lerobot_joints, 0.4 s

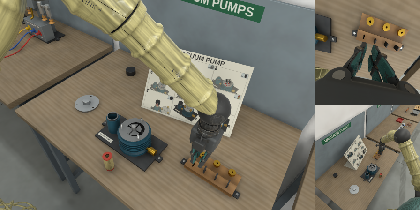R joints 136 12 -35 98 24 -42 128, 664 -607 998, -1 1 -100, 0 -100 -1, 16. Torso joints 677. Base. Camera 237 -739 1653, 58 42 -70, 60 -80 2
{"j1.pos": 136.1, "j2.pos": 11.7, "j3.pos": -34.6, "j4.pos": 98.3, "j5.pos": 24.1, "j6.pos": -42.4, "j7.pos": 128.1, "grip.pos": 14, "t1.pos": 676.5, "forward.pos": 0.0, "left.pos": 0.0, "turn_left.pos": 0.0}

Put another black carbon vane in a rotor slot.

{"j1.pos": 133.0, "j2.pos": 14.3, "j3.pos": -34.1, "j4.pos": 95.8, "j5.pos": 24.6, "j6.pos": -40.6, "j7.pos": 127.0, "grip.pos": 14, "t1.pos": 676.6, "forward.pos": 0.1, "left.pos": 0.0, "turn_left.pos": 0.0}
